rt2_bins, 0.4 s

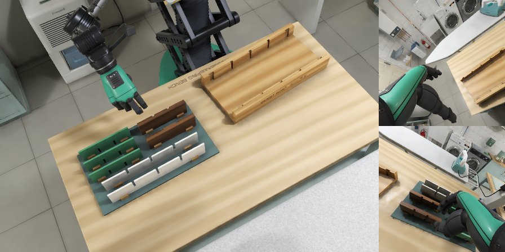R 504 -454 143, -1 20 -98, 100 -5 -3, 25, tips 15 27 124, 24 67 125, 6 67 125, -10 40 66, -21 39 59. L 457 149 384, 0 0 -100, -100 0 0, 96, tips 15 12 123, 21 -106 124, 4 -106 125, -13 -107 122, -28 -104 102. Camera 1148 -562 1038, -48 18 -86, 50 86 -9

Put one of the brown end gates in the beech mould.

0 163 153 130 112 128 135 188 128 128 128 128 128 128 128 128 128 128 128 128 128 128 128 128 128 128 128 128 128 0 128 128 128 128 128 128 128 128 128 128 128 128 128 128 128
